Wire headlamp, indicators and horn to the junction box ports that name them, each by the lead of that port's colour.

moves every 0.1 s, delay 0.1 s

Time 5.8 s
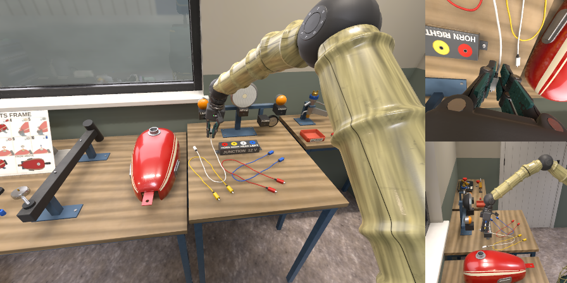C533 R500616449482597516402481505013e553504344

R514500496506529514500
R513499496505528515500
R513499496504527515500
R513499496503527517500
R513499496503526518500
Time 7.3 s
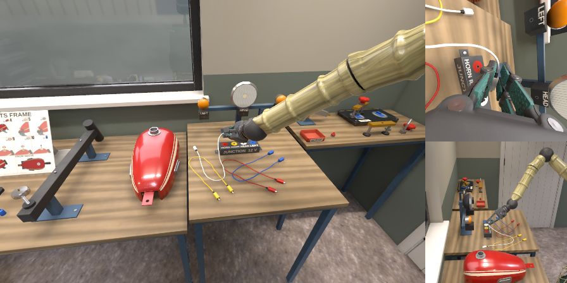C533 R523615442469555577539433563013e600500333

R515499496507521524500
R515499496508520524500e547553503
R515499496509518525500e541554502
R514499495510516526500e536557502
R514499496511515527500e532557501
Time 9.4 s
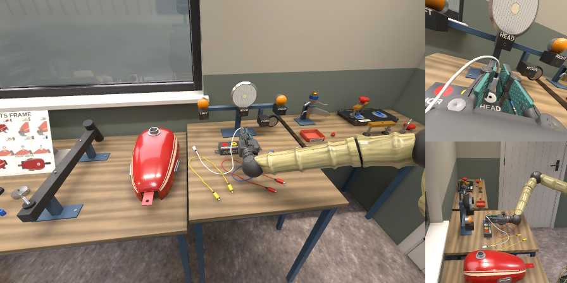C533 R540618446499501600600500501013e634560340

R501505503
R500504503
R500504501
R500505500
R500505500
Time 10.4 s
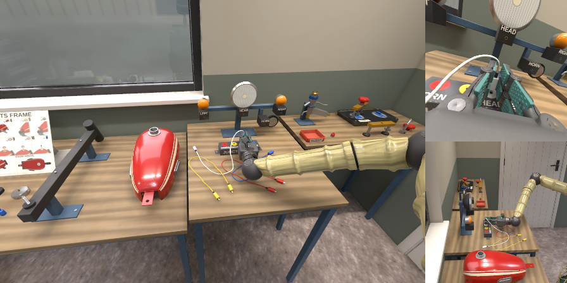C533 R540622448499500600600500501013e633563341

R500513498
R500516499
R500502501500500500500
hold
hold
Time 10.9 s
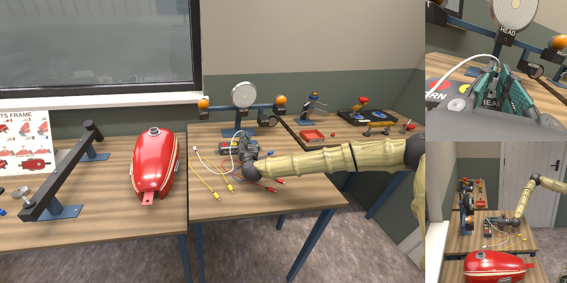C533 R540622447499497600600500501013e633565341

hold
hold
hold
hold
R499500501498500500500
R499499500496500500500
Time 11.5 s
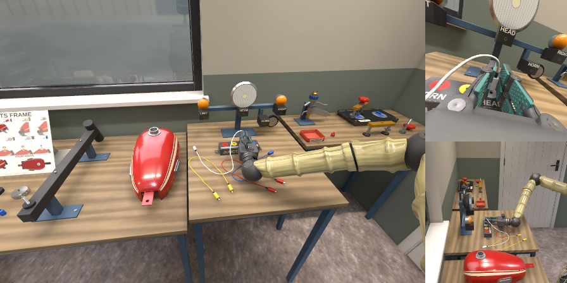C533 R540622447499498600600500501013e633564341

R499499499
R499500499499500500500
R500503499
R500505499
R500507498
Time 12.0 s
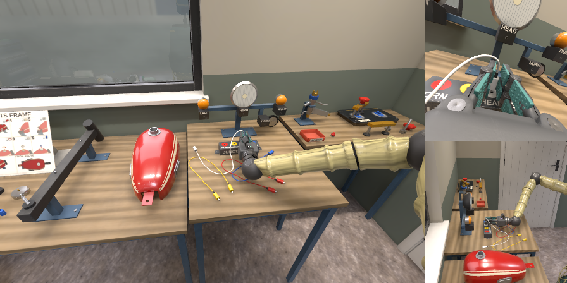C533 R540622447499501600600500501013e633563341

R499509498
R498509499
R498510499
R498511499
R498511499
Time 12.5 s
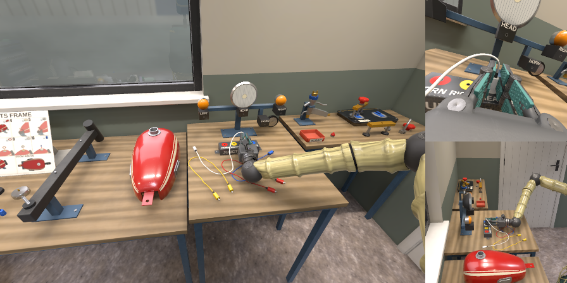C533 R540625447499500600600499501013e633565341

R498513499
R498515500
R500502501499500500500
R499502501498499500500
hold
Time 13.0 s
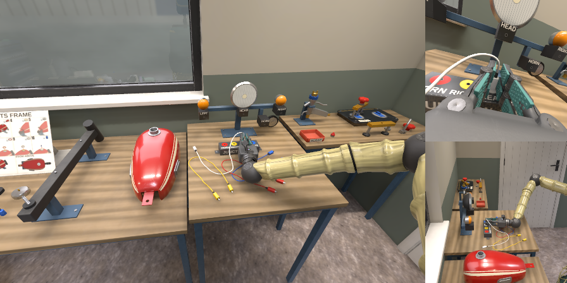C533 R541625446499499600600500501013e633566341

hold
R498502500499500500500
hold
hold
R498501500498499501500
R498499500
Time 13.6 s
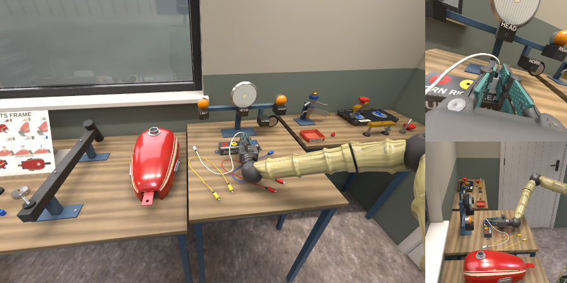C533 R540625447499500600600500501013e633565341

hold
hold
R499500500500500500500
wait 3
R499500500500500500513
hold
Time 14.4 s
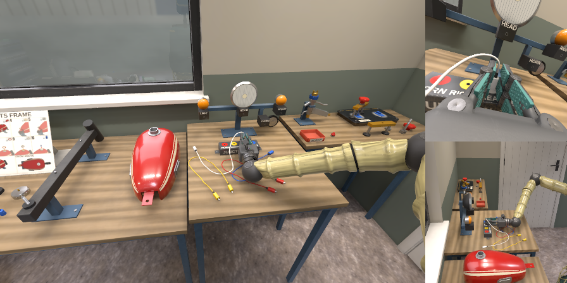C533 R540625447499501600600500501014e633565341

hold
hold
R500498497
R499491487499499500500
R498484475497499500500
R494478464489500498500
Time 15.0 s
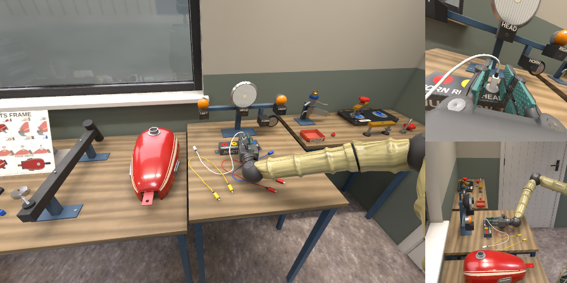C534 R540623444498501600600500502026e635563339

R488479457479500495500
R485486458473499494500
R484494463470498494505
R484499467470497494500
R484501467470497495504
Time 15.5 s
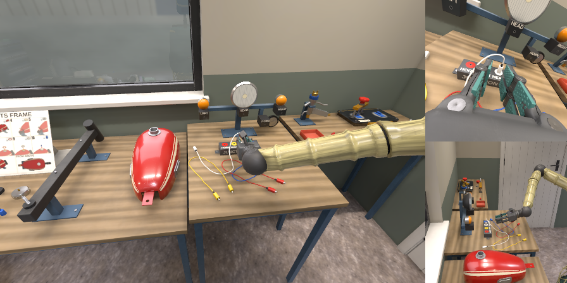C533 R535615423498538592600493505031e638543333

R484501466469497495500
R484500466469496495500e488470496
R484500466469495496505e491486500
R484502465468495497500e490493504
R483503464467494497500e487496508
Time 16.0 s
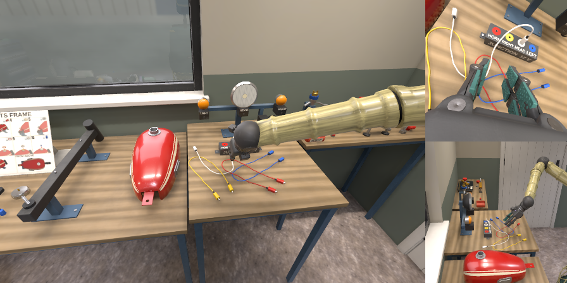C533 R526616405498581558598490517040e632526330

R483508463467494498500e484503513
R484514467469494499500e484511517
R489521477476495499500e487517517
R494522487485497500503
R498517493492499500500
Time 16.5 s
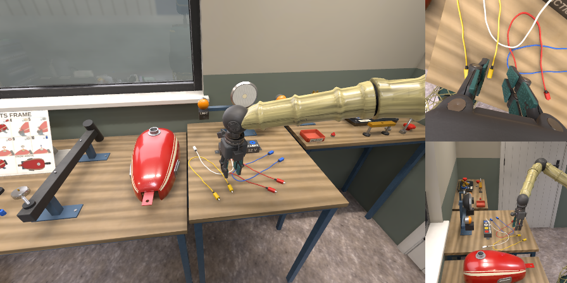C533 R519622388499600508595499531040e624528337

R501509496
R501505498
hold
hold
hold
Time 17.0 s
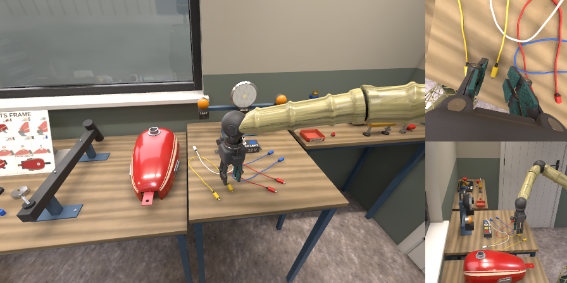C533 R519627385499600501595501531043e624532339

R498506502500499500497
R497513503500499499482
R498521503
R498523502
R498519501500500500500
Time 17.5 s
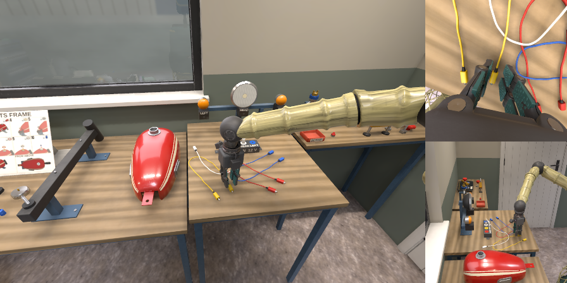C533 R518634387500600501595500532025e622534341

R499513501
R500508500
hold
R500504500499500500490
R500504500499500500490
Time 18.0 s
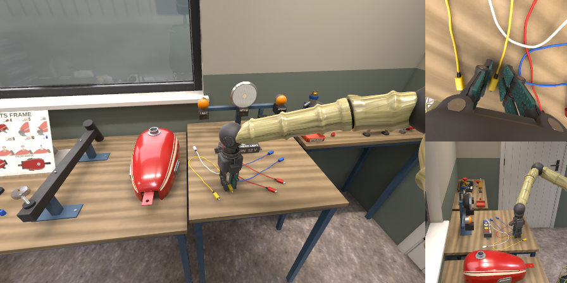C533 R518638387500600501595500532025e620537343

R500504499500500500480
hold
hold
hold
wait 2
R500491500
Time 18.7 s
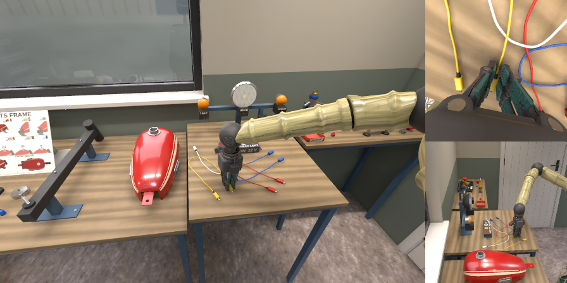C533 R518638387500600501595500532013e620536343

R500477502501501500500
R499462511509503498500e499478492
R498456522517506497500
R496463532524508497500
R496474537529509497500
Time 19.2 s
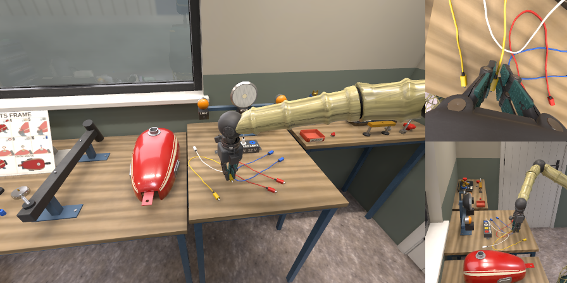C533 R517624392502599513596494527013e620528339

R497483539531509497500e482480500
R497487539531509498500e481490505
R497492539532509500500
R497496538533508501500
R496499538533507501500
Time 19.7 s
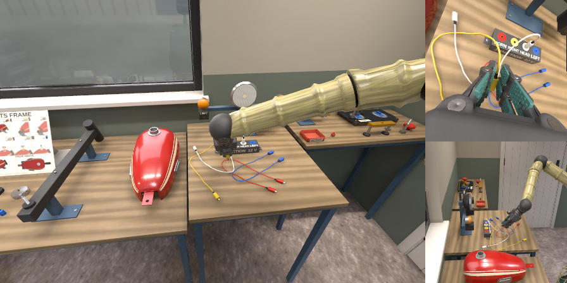C533 R516615413512577562598483503013e611519340

R497499538532506502500
R497499538532505503500
R498499538533504504500
R504501541532502504500
R512504542529501503500
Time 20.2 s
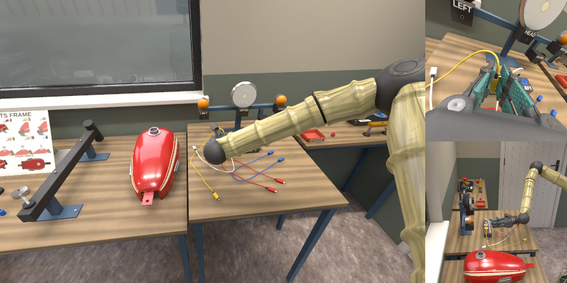C533 R515613434518530594598492483013e600530350

R522507528518501502500
R525508510
R521505500
R512503498
R504503499
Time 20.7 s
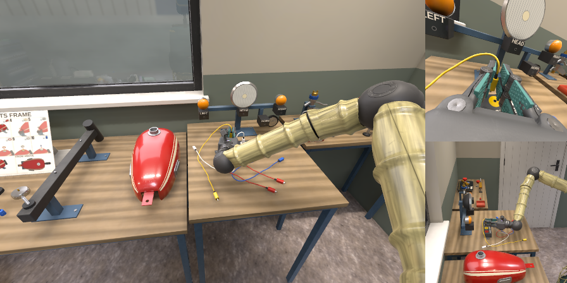C533 R525616446519504598598501481013e602541353

hold
R501500500
hold
hold
R500500500501500500500
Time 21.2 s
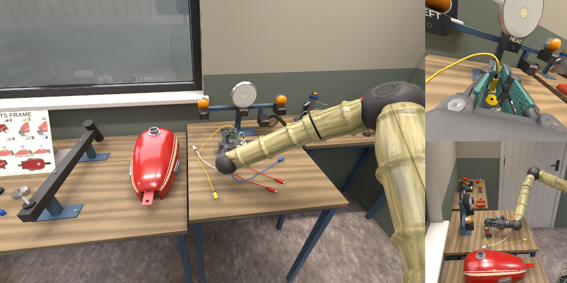C533 R526617446519505598598500481013e603541353

hold
hold
hold
R501501499
R502503499
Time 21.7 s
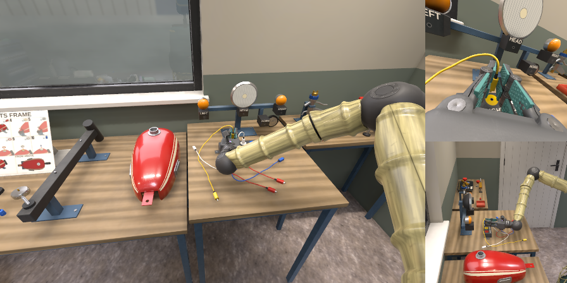C533 R526617446519504598598500481013e603541353

R503505499
R503505499
R503504498
R503504499
R501505500
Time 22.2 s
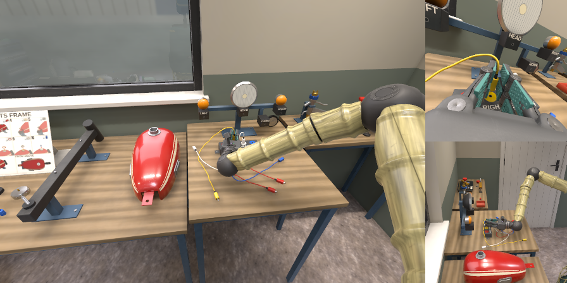C533 R528619445519504598598500481013e604542353

R500506500
R499506499
R499505499
R500505500
R499506499
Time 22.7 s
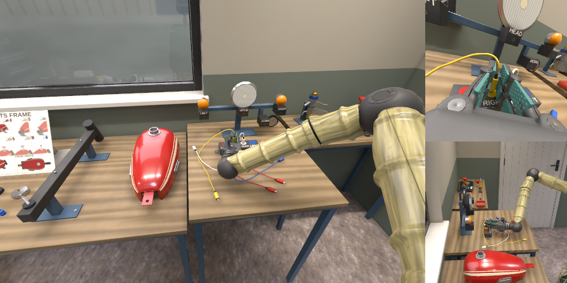C533 R528622445519504598598500481013e603544353

R499506499
R499508499
R499510499
R499511500
R499513500
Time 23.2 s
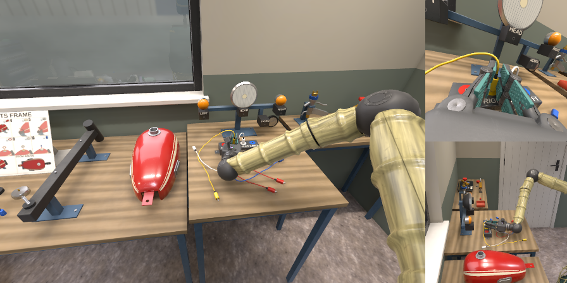C533 R528623446519502598598500481013e603546355

R499512500
R499514500
R499516500
R500502501498500500500
hold
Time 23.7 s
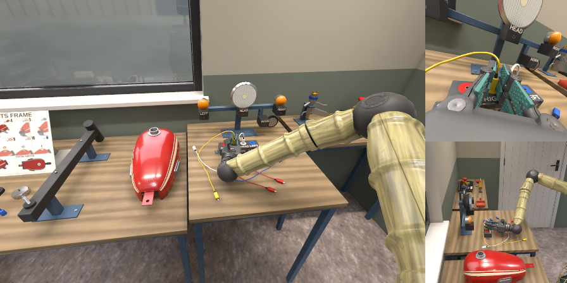C533 R528625446519501598598501481013e602548356

R499500500
hold
hold
hold
R499500499498499500500
R499499499
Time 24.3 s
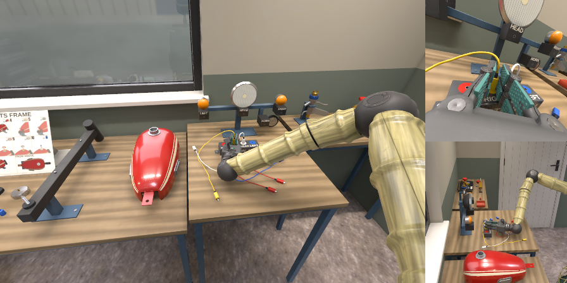C533 R528625445520503598598500480013e603547354

hold
hold
R499499498500500501513
hold
hold
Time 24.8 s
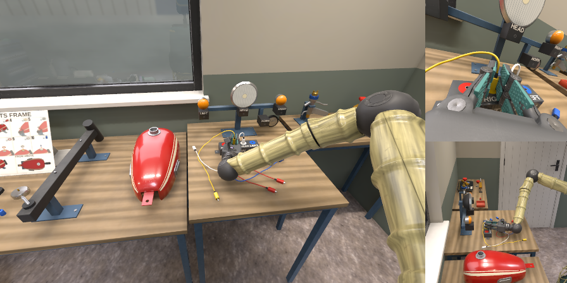C533 R528624445519504598598500481017e603546354

hold
R499497495
R497490484
R499483474495495502500
R505478469488487507500
